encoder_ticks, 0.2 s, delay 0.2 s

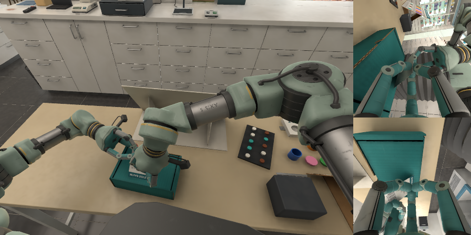R joints 95 -6 -105 107 -116 71 124, 328 167 120, -1 24 -97, -88 46 12, 0, tips 0 -8 132, 6 3 132, -7 3 133. L joints 29 57 -42 86 -66 100 -109, 382 224 134, -22 -97 -13, 33 -20 92, 0, tips 0 4 146, 7 -4 145, -5 -4 146. Torso joints 435. Base. Camera 104 22 622, 68 16 -72, 23 -97 0
3124,1980,848,3268,727,2859,3455,0,0,-8,132,6,3,132,-7,3,133,2375,2693,1565,3026,1299,3187,808,0,0,4,146,7,-4,145,-5,-4,146,435,0,0,2048

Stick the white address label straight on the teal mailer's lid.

3113,1913,823,3215,666,2860,3496,0,0,-5,131,3,3,131,-3,1,131,2388,2672,1550,2984,1280,3207,782,29,0,-19,130,-19,11,124,23,14,121,435,0,0,2048
